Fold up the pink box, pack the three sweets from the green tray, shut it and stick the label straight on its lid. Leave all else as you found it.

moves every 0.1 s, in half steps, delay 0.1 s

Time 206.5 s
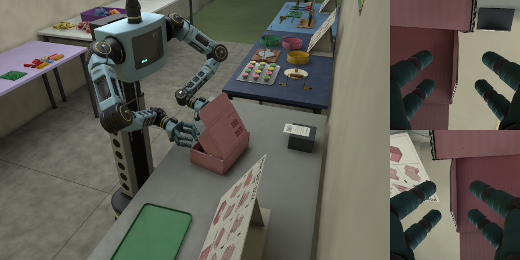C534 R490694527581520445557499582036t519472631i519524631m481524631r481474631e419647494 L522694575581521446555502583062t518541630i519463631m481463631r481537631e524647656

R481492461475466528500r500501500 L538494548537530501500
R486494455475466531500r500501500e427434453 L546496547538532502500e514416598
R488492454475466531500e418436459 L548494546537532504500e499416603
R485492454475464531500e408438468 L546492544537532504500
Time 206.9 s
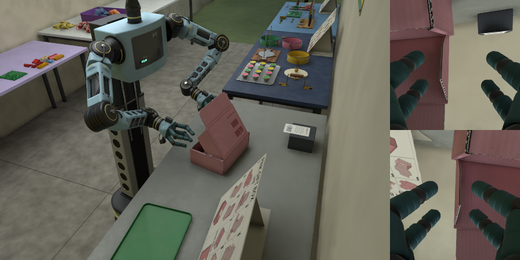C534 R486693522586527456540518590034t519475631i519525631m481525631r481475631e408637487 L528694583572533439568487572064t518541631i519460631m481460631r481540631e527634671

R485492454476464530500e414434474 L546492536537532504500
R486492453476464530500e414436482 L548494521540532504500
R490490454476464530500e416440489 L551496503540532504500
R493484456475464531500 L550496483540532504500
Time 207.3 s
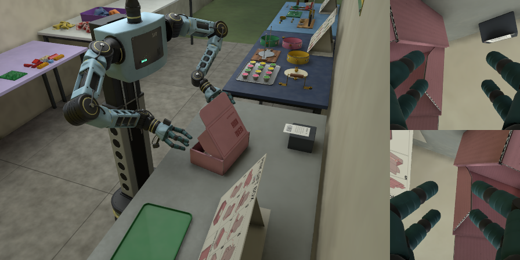C534 R484692515588537469518535592034t519475631i519525631m481525631r481475631e394627483 L535693588560548436579475555064t518541631i519460631m481460631r481540631e526623682

R499468462475464531500 L552494469537532504500
R504450469475464531500 L552494460537532504500
R513430477476466530500 L553494456537532504500e528464460
R519416485476466530500 L551494455539532505500e531464447
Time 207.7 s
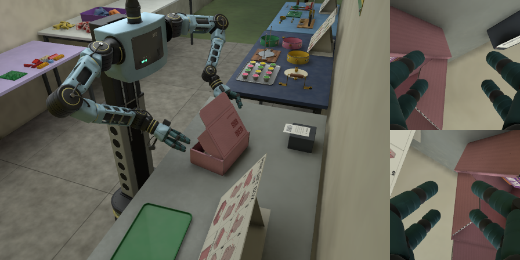C534 R484688509585549480493548587034t519475631i519525631m481525631r481475631e384618483 L543693583548562438588467534064t518541631i519460631m481460631r481540631e528617679

R525406490476464530500 L553494453540532504500e533462439
R526404491476464530500 L553494453540532504500e534458429
R528402493476464530500 L553494453540532504500e534456420
R527402494476464530500e505468497 L553494453540530504500e529454411
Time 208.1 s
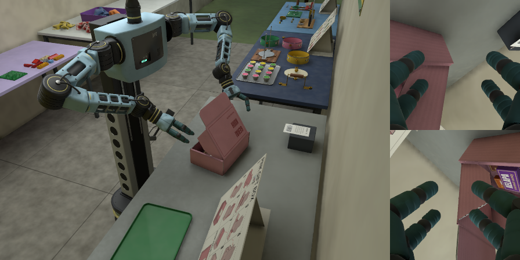C534 R488674506579561488469556577034t519475631i519525631m481525631r481475631e380610484 L552693576537575445592463511064t518541631i519460631m481460631r481540631e533611669

R527404497475464531500e528456493 L550494453540530504500e523458408
R527406508476464532500e545448489 L550494453538530502500e520470403
R536418541479466529500e578432484 L551494452537532504500e513484404
R543434578483472525500e608428487 L551496452539532505500e509500406
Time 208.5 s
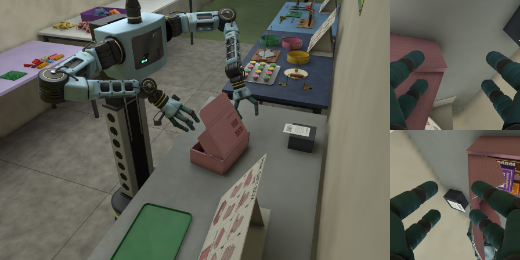C534 R493659506569572493446558561034t519475631i519525631m481525631r481475631e386603482 L560693568527586458593465487064t518541631i519460631m481460631r481540631e537605655

R550454612487480518500 L547496448539532505500
R551472632491488510500 L535496440539532505500
R550484642495492506500 L507498423534530504500
R548490645496494504500e658454534 L479498406528526501500
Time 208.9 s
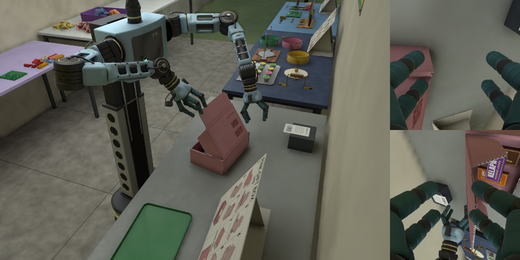C534 R501652522562578495434556551034t519475631i519525631m481525631r481475631e408593482 L568693560519594473589472465064t518541631i519460631m481460631r481540631e537607638

R548492645499494504500e657458552 L455500398521520500500
R544492639499494504500 L442500394517514499500
R531494603 L438502396514512499500
R517496561500496500500 L435502396513510501500
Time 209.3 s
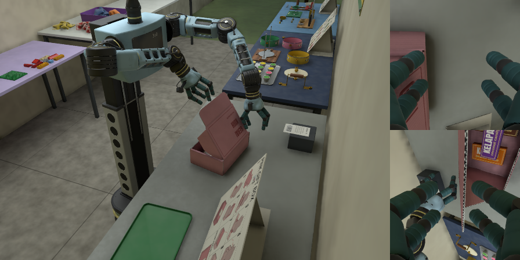C534 R509651544560580495431555548034t519475631i519525631m481525631r481475631e431586490 L561693544515597483585478452064t518541631i519460631m481460631r481540631e531611619

L434502397513510501500e425532379
L435500402511510499500
L452500428508508500500
L471500461
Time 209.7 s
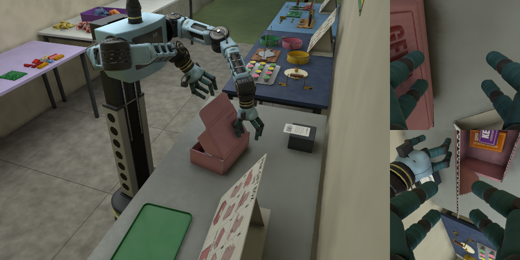C534 R510651549560580496431555547034t519475631i519525631m481525631r481475631e434586491 L552694528514599490582483446064t518541631i519460631m481460631r481540631e520616602

hold
hold
hold
hold
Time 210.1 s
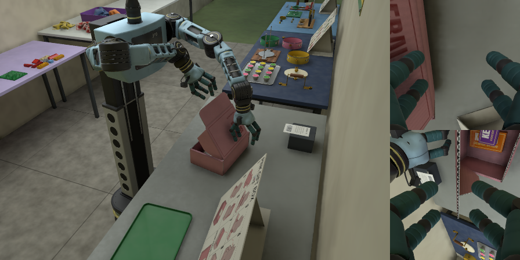C534 R510651549560580496431555547034t519475631i519525631m481525631r481475631e434586491 L549694525513599491581484444064t518541631i519460631m481460631r481540631e517617599

R507514501t500504500i500495500m500495500r500505500 L495498503499500499500
R516528501499500499500 L493498505498500496500
R524540503t500504500m500495500r500505500
R526544504497500497500t500504500i500495500m500495500r500505500 L496500507
